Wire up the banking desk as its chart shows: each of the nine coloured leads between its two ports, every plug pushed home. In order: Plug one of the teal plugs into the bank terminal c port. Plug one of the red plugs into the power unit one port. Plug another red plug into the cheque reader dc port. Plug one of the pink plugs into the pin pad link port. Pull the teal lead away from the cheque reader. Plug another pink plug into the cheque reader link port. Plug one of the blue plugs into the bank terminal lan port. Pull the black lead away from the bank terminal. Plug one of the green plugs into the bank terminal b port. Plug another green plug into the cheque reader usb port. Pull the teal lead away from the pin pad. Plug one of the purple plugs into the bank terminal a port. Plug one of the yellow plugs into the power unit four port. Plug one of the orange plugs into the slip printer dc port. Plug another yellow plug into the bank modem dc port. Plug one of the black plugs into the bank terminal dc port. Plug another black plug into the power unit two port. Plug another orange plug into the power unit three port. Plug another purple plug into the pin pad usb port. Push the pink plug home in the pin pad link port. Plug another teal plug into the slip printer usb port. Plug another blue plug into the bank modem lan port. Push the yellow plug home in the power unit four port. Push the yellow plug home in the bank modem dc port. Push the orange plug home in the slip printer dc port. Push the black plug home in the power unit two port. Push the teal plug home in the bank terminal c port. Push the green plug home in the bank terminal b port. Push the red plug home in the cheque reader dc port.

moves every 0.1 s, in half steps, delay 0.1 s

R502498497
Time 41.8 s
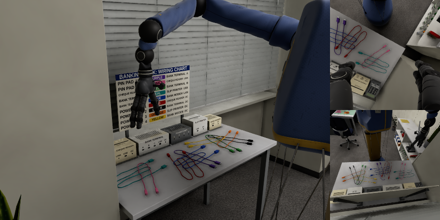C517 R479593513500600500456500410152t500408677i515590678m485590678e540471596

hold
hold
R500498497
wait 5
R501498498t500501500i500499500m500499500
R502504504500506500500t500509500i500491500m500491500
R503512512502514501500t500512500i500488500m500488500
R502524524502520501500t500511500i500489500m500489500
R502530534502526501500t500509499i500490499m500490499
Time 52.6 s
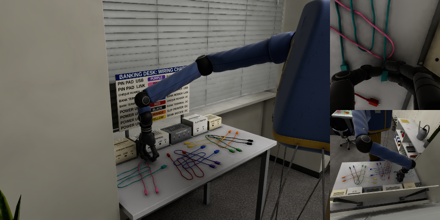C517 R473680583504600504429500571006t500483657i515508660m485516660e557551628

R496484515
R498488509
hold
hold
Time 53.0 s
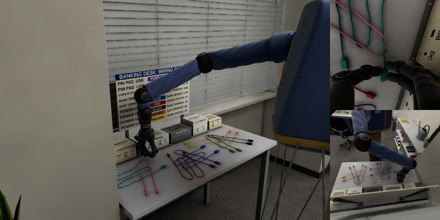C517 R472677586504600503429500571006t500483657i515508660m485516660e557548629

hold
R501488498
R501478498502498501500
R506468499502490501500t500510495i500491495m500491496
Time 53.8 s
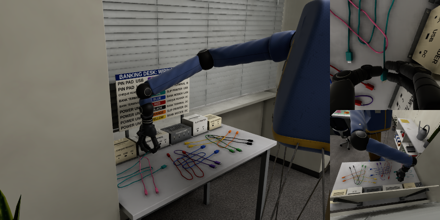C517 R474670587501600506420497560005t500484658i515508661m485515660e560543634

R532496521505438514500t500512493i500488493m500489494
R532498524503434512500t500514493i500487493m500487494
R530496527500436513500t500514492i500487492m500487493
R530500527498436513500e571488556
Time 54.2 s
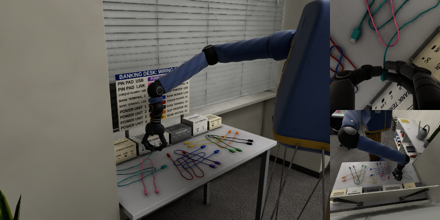C517 R480669592489599507403488520005t500484658i515508661m485515660e569538644

R530502527496436515500t500515492i500486492m500486493e574486555
R527502530495436514500e576490552
R527504530493436512500e572494547
R521500528493444512500e562496537
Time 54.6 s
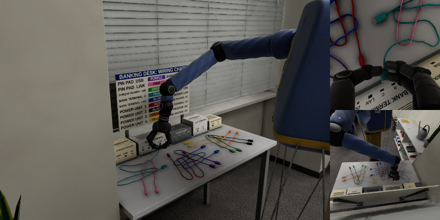C517 R486670598478598497406478473004t500484658i515508661m485515661e584534655

R516506525493452510500e550502527
R506510525495462506500e532502517
R501518526496472505500e517510508
R492522524496484502500e504510501
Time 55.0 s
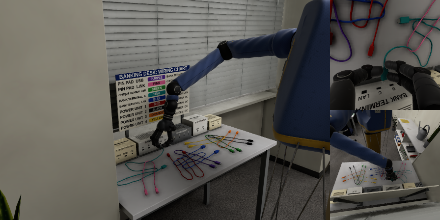C517 R489672604475596484424471442004t500484659i515508662m485515661e594533661

R488522523497492500500
R489516514
R492508507
R496502502
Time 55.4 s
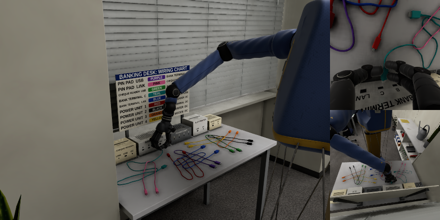C517 R487677609476595480429469437004t500484659i515508662m485515661e594535660

hold
hold
R501498498
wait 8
R506496492
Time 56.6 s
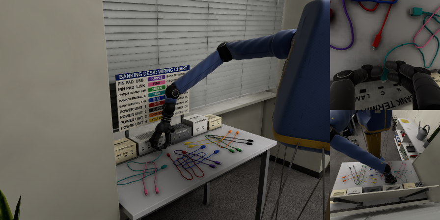C517 R487678610475595481429469437004t500484659i515508662m485515661e594535660

R511496486
R514498481504500498500
R513498480506502495500
R503500480514502488500
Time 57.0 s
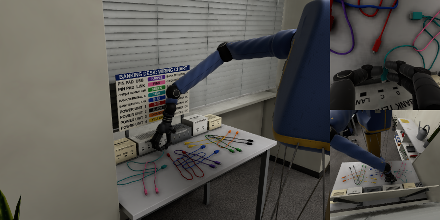C517 R489678607476595482429470437004t500484659i515508662m485515661e594535660

R494502485523502480500
R488504486525502476500
R490508490524502478500e402488434
R496514492519502482500e426500445
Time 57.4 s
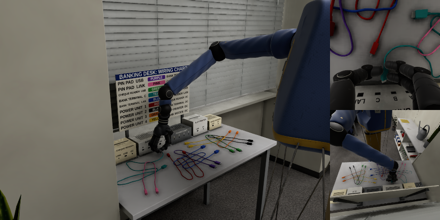C517 R488679605489599496425489435004t500484659i515508662m485515661e580533652

R496514495511502488500e448510459
R500514497506502495500e469514474
R501512498504500498500t500515491m500485492
Rt500510494i500492494m500491494
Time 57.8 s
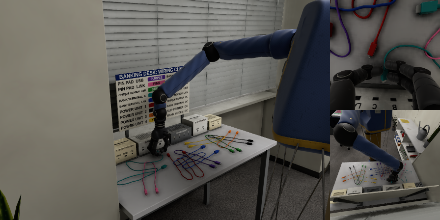C517 R487683604496600504424499435004t500484658i515508662m485515661e570534645

Rt500499499i500505497m500500497
Rt500492501i500513498m500507498
Rt500490502i500515499m500508499
Rt500490502i500513501m500509501
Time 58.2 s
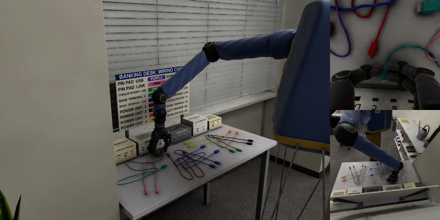C517 R487683604496600504424500435013t500481658i515515659m485518659e569534644

Rt500496500i500506501m500504501
hold
Rt500501499
hold
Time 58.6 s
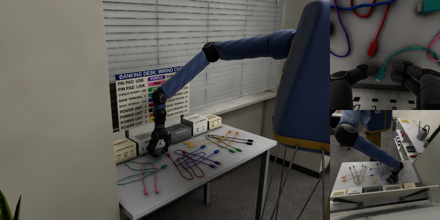C517 R487683604496600504424500435026t500474659i515523660m485524660e569534644

hold
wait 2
R501498498500506500500
R502498501500514500500
R502498504500524500500
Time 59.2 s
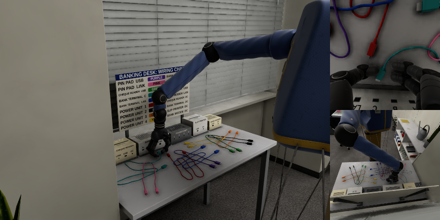C517 R487684604497600504422500437026t500475658i515523660m485524660e569534644

R501496506500530500500
R501498506500532500500
R502498504500528500500
R502496504502520501500
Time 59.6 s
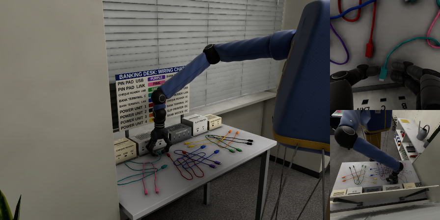C517 R487684606498600504410500456026t500475658i515523660m485524660e570537645

R502498501502514501500
R501502498
R501506498
hold
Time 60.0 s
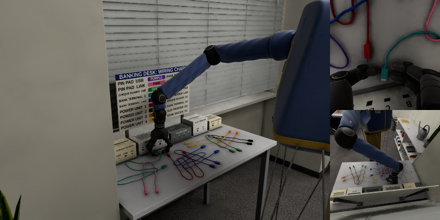C517 R487684607497600505407499464026t500475658i515523660m485524660e571539645

hold
Rt500504500i500497501m500496500
Rt500505500i500496501m500495500
Rm500495500
Rt500503500i500496501m500495500
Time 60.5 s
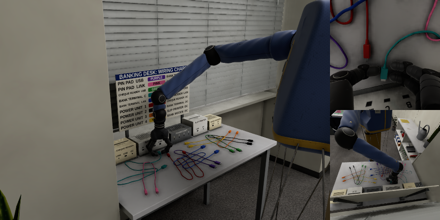C517 R487684607497600505407499464020t500478658i515521659m485521660e571539645

Rt500503500i500496501m500495500
Ri500496501m500495500
Rt500498500i500496501m500499500
Rt500498500i500496501
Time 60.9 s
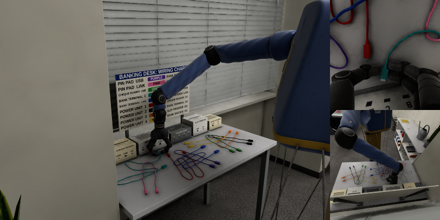C517 R487684607497600505407499464013t500481659i515516660m485516661e571539645

Ri500495500
Ri500495500
hold
Rt500504499i500499500m500497499
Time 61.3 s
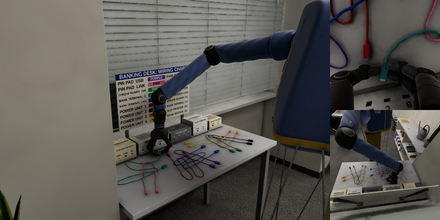C517 R487684607497600505407499464012t500479658i515512660m485516661e571539645

Rt500510496i500495497m500492496
Rt500515493i500491495m500488494
Rt500515492i500489494m500487493
hold
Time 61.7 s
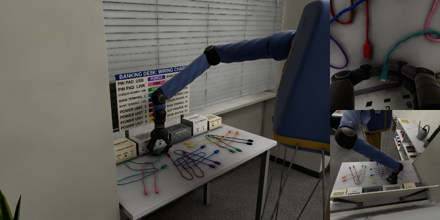C517 R487684607497600505407499464008t500482658i515511659m485515660e571539645

Rt500514492
hold
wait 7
R501490498e495494496
R501480498
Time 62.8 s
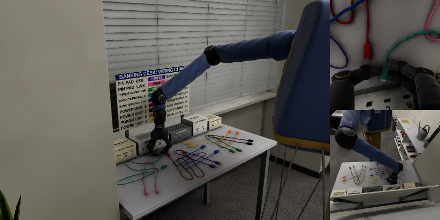C517 R488684607498600505407500464008t500482658i515511659m485515660e571539645

R500470497500498500500
R503470500500494500500
R502474504500484500500
R502486507501472498500
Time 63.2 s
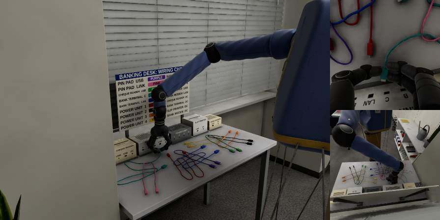C517 R488679607497600505408499460008t500482658i515511659m485515660e572535646

R504494508502462501500
R504496511502460501500e502484504
R501496516502466501500e499486502
R494496515500476500500e500492500
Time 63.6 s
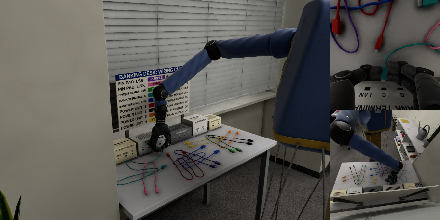C517 R488678610496600505422500437008t500482658i515511659m485515660e573532647

R493498512500486500500
R493496510
R496498505
hold
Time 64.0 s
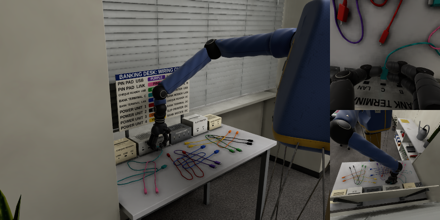C517 R486678613495600504428500431008t500482658i515511659m485515660e572530647

hold
hold
hold
R496496502497500500500
R491494506494500501500
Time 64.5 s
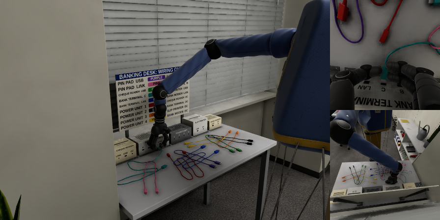C517 R486678613495600504428499431008t500482658i515511659m485515660e573530647

R492496507
R492496507
R494496505
R492496507
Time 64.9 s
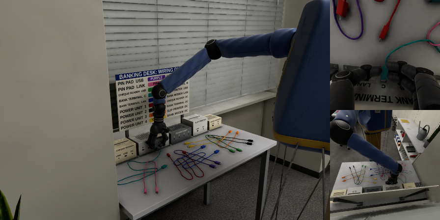C517 R485678615495600502428498431007t500482658i515510659m485515660e573530648

hold
hold
hold
R494496508500500500500
R489496512500500497500
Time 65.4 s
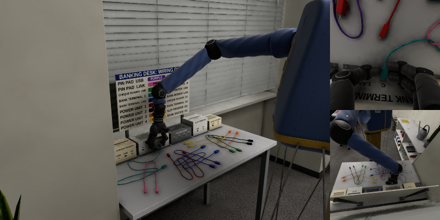C517 R484678615495600502428498431007t500482658i515510659m485515660e573531647

R488496513
R488496513500502497500
R492496511
hold
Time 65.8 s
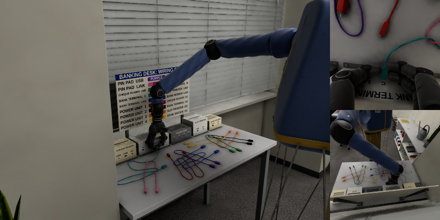C517 R483678616497600501428499431007t500482658i515510659m485515660e572531646

R492496511500500500500
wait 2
R495496506t500513493i500491496m500488495
R498496503t500505496i500500498m500496497
R499496502t500497500i500509501m500504500
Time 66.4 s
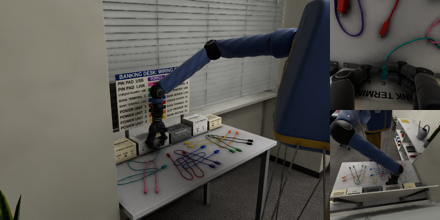C517 R483678616497600501428499431008t500482658i515510659m485515660e571531646

R500496500t500494500i500512501m500507500
R500496497t500493501i500513502m500508500
R501494496
R502484494t500498501i500503501m500506501
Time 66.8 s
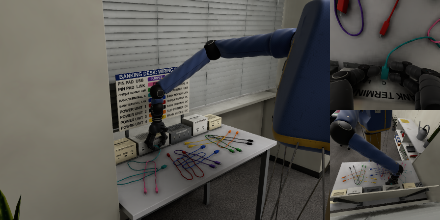C517 R483678616497600501428499431022t500477658i515522660m485521659e572531646

R505474494
R516468485500502500500i500499500m500501500e505480506
R532466477500504500500m500499500
R557470480502514501500m500498500
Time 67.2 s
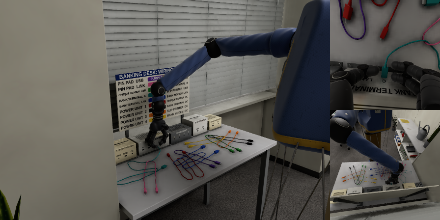C517 R486673614497600501427498432026t500475659i515523660m485525660e573528648

R581480488504526501500
R599490494504532501500e563502542
R605496496506536502500e564504541
R597500497506534502500e559510534
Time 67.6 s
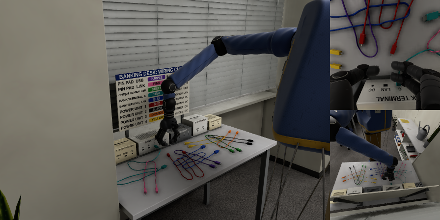C517 R503670613496600505415499447025t500476659i515523660m485523660e584526656

R582504497504528501500e546512525
R564506498503522500500e534508518
R551508498503518500500
R532502497501512498500
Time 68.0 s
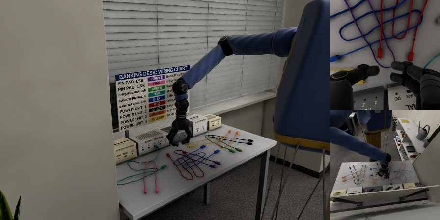C517 R520671613496599509406499465025t500476659i515523660m485523660e595527662

R521500496501508498500
R510498497
R504498498
hold
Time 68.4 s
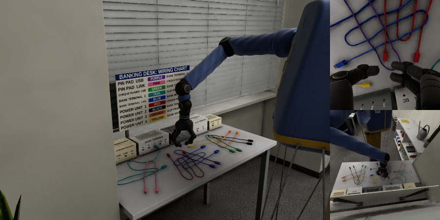C517 R524672613496599510405500470025t500476659i515523660m485523660e597528663

hold
R504504491500498500500
R508512483500496500500
R512524474500494500500
R516532469500494500500
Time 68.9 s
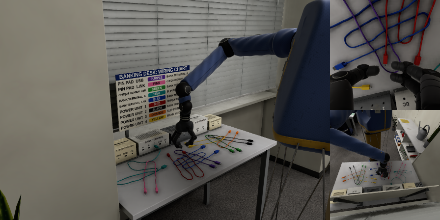C517 R524674611496599510405500468025t500476659i515523660m485523660e597529663

R513534472500494500500
R507528480e492518494
R504522491
R502514497
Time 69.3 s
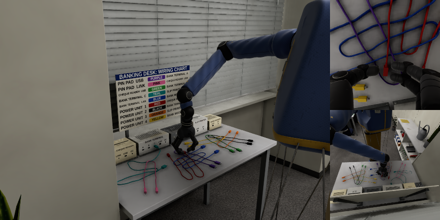C517 R527681606496599510406500465025t500476659i515523660m485523660e594534661

R501506498
hold
hold
Rt500505499i500495500m500495500
hold
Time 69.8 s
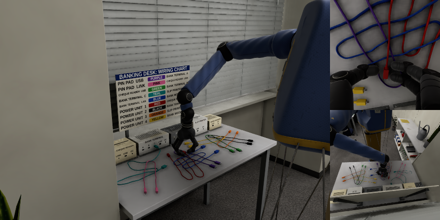C517 R527683606496599509406500465025t500476659i515523660m485523660e594535660

Rt500504500m500495500
Rt500503500i500495500m500495500
Rt500503500i500495500m500495500
Rt500503500i500495500m500495500
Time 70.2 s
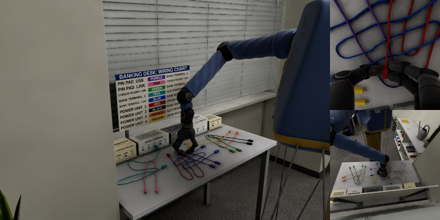C517 R527683606496599509406500465014t500481659i515518660m485517660e594535660

Rt500503500i500495500m500495500
Rt500504500i500495500m500495500
Rt500499500i500495500m500500499
Ri500495500
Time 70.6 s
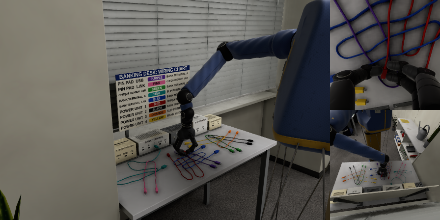C517 R527683606496599509406500465007t500483659i515513660m485513661e594535661

Rt500502499i500498499m500497499
Rt500506497i500497498m500494498
Rt500509496i500496497m500492498
Rm500493497
